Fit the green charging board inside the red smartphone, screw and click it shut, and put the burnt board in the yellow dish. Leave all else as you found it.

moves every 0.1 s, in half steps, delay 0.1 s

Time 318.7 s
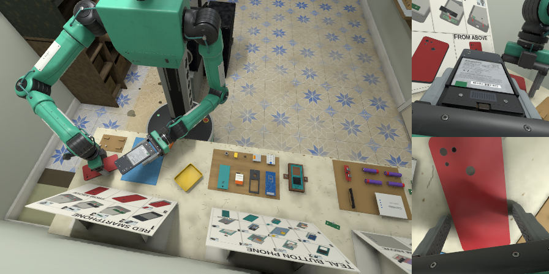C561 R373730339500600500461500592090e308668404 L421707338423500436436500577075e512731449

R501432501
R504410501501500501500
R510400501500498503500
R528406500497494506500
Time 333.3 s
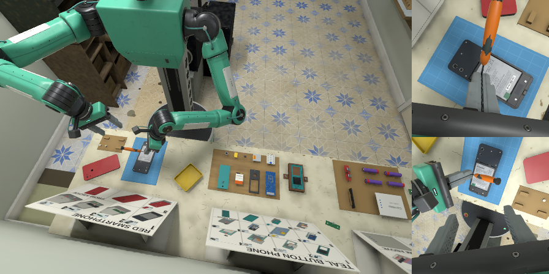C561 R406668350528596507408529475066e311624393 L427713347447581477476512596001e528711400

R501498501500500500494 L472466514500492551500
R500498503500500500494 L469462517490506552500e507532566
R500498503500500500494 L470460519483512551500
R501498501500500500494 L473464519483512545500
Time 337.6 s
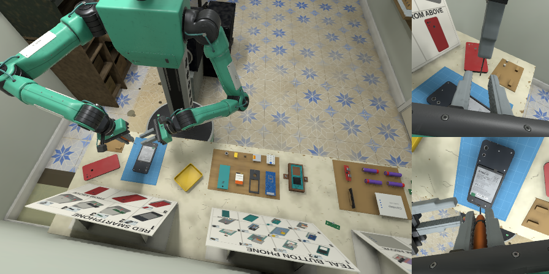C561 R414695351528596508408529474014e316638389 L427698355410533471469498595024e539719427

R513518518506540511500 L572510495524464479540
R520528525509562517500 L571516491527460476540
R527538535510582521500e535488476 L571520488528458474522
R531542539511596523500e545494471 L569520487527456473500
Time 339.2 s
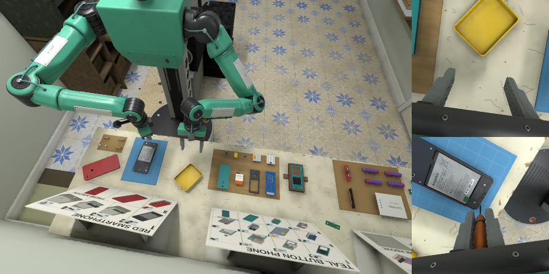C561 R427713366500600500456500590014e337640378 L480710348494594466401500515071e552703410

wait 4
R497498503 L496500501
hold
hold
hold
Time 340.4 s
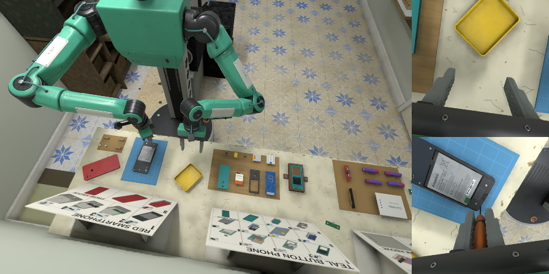C561 R428716365500600500458500591014e338642377 L479710348494594466401500516071e552704410

R506512497
hold
R499498501
hold
hold
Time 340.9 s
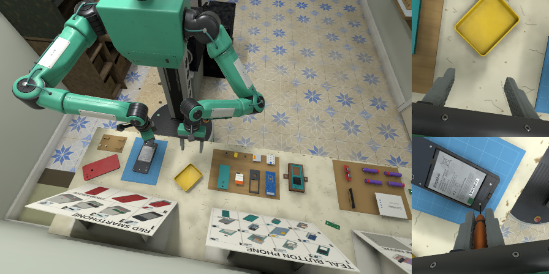C561 R429718364499600500459500591014e340643377 L479710348494594466401500516071e552704410

hold
R499504501
R499510501
R499518504
R497524503
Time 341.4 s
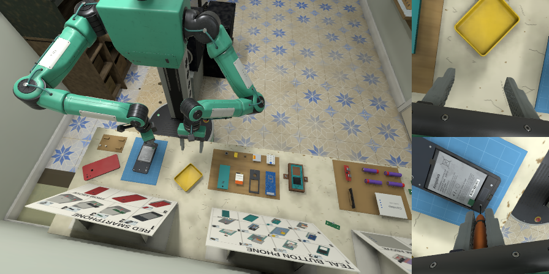C561 R429720364499600500459500591014e340644377 L479710348494594466401500516071e552704410

R497530503
R499540501501492499500
R499542501501450499500 L499500499
R497542503501414499500e504504499
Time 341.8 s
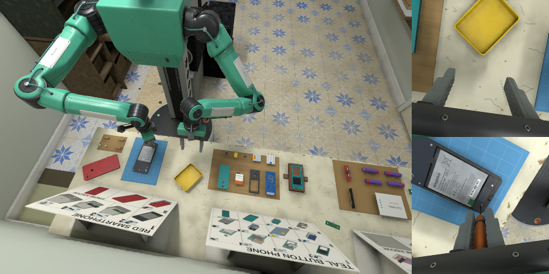C561 R429720364499600499454500589015e340644377 L479710349494594466401500516071e552703410

R496542501501434499500
R496542501501474501500
hold
hold
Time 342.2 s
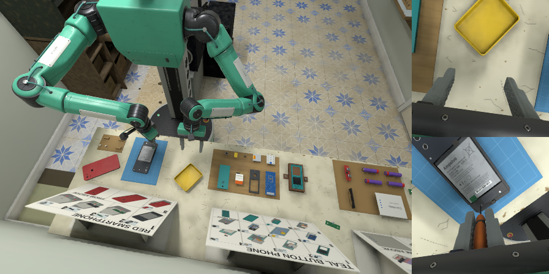C561 R429720364499600500424500565014e341642376 L479710349494594466401500516071e552704410

R494544503500452500500
R493546504501402499500
R494546506501380499500
R494546506500378500500e508502497
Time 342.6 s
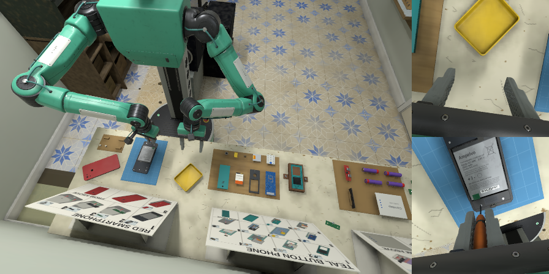C561 R429720364500600499401500514014e341640376 L479710349494594466401500515071e552704410

R493546504501380501500e513500496
R490546504501380501500e511506497
R492546503501378501500e508506497
R493546501501378501500
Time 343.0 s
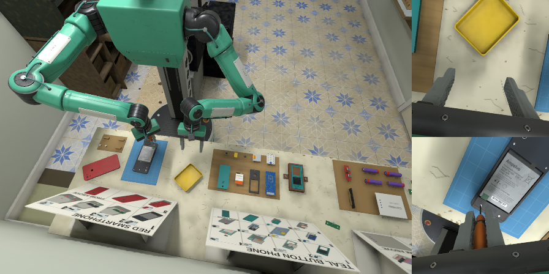C561 R430720364501600499419500441014e342636376 L480710349494594466401500515071e552704410

R493540501500380503500
R494534503499380501500
R494534503499378501500
R493534501499378501500e508500497
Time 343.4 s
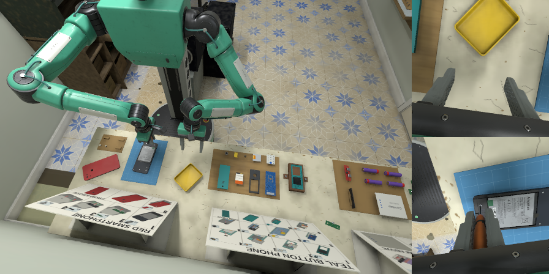C561 R430720364500600500495500400014e343633375 L479710348494594466401500516071e551704409

R493534501500378500500e508502497
R493534501500380500500e508504497
R493534501499380501500e508506497
R493534501499378501500e508504497
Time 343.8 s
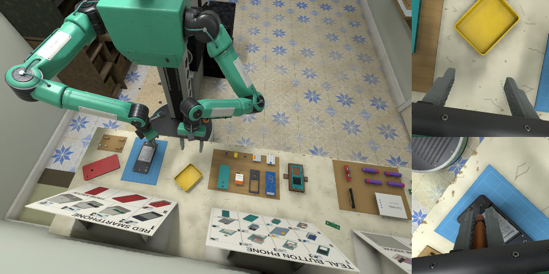C561 R430720364500600500574500433014e344630375 L479710349494594466401500516071e552704410

R493534501500378500500
R493534501500378500500
R493534501499378499500
R493534501499380499500
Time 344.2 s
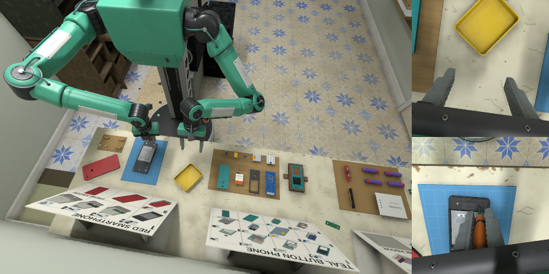C561 R429720365500600500596500526014e345628375 L479710349494594466401500516071e552703410

R496534501500380500500e508508497
R496530501500386500500e508504497
R496514501500426500500
R497498503500480500500
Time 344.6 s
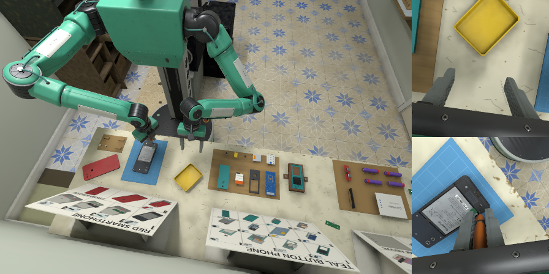C561 R429719364500600500556500583014e346626375 L479710348494594466401500516071e552704410

R499490501499544501500
R500488503499594501500
R500490506500616500500e503498500
R499496504500620500500
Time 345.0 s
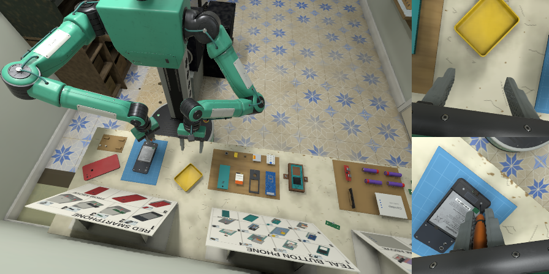C561 R429718364499600500584501554014e345626375 L479710348494594466401500516071e552704410

R500500500500620500500
R500500500500622500500
R499500501500622500500
R499500501499620501500e504502499
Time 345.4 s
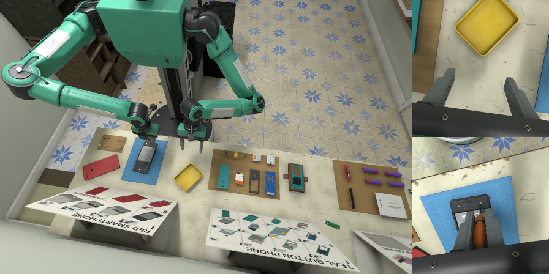C561 R429718364499600500591500458014e345626375 L479710348494594466401500516071e552704409

R499500501499620501500
R500498500500620500500
R499500501500620500500
R497500500499622501500e500504500
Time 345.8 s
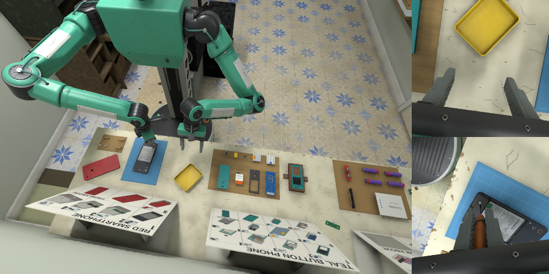C561 R429718364499600500535500407014e345627375 L479710348494594466401500516071e552703410

R499500501499622501500
R499498501500620500500
R497498503500620500500
R496500501499620501500
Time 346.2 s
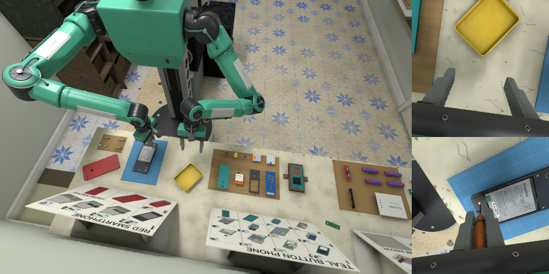C561 R429718364500600500450500414014e345628375 L480710348494594466401500516071e552704409

R497500503499622501500e500502500
R497500503499622501500
R497498503499620501500
R497498503500620500500
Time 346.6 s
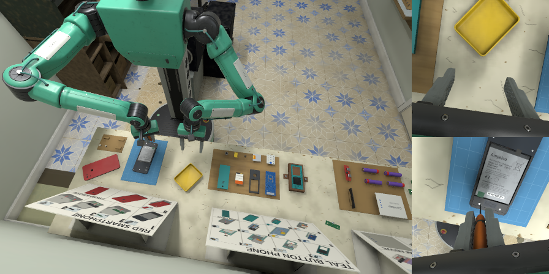C561 R429718364499600500400499496014e344629375 L479710348494594466401500516071e552704409

R497498503500620500500
R497500503499620501500e500508500
R499500504499620501500
R500498503500612500500
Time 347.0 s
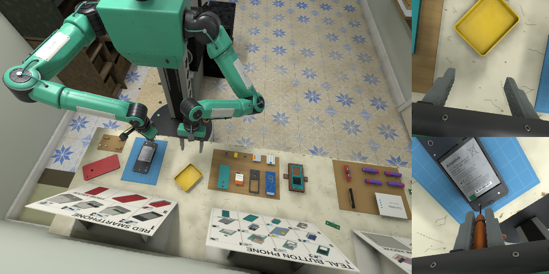C561 R428718364499600500426500567014e343631375 L479710348494594466401500516071e552704409

R500498503500572500500
R499500501500528500500
hold
hold
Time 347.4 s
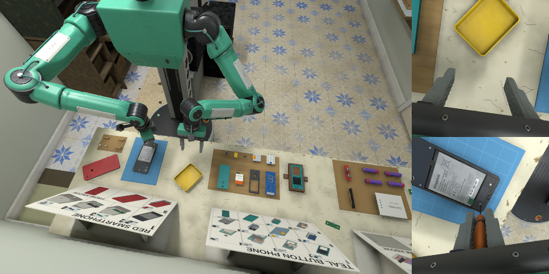C561 R429718364499600500461500592014e342632376 L479710348494594466401500516071e552704409

hold
R500504503
R503510503
R501518501e511506497
R499522501500492500500
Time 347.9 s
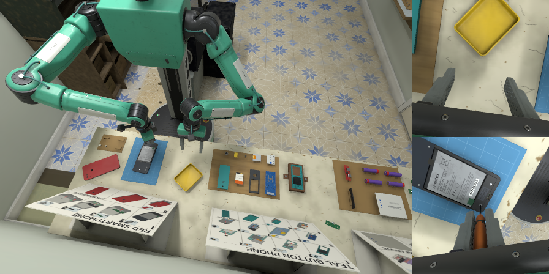C561 R429719364499600500461500592014e343633375 L479710348494594466401500516071e552704409

R497526503500450500500
R496532501500406500500
R496534501501384499500
R496534501501380499500e504508499
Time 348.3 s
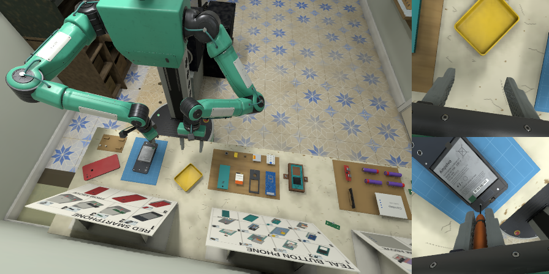C561 R429720364499600499424500565014e344632375 L479710349494594466401500516071e552704410

R496534501501378499500e506506497
R496534501500378500500e508506497
R496534501500378500500e508506497
R494534500500380500500
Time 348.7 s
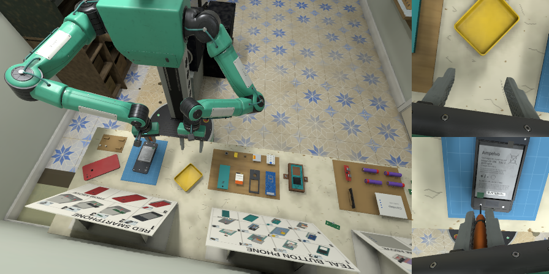C561 R430719364499600500402499482014e345629375 L479710349494594466401500516071e552703410

R494534500500380500500
R494534500500378500500
R496534501499378499500
R496534501499378499500e504508499
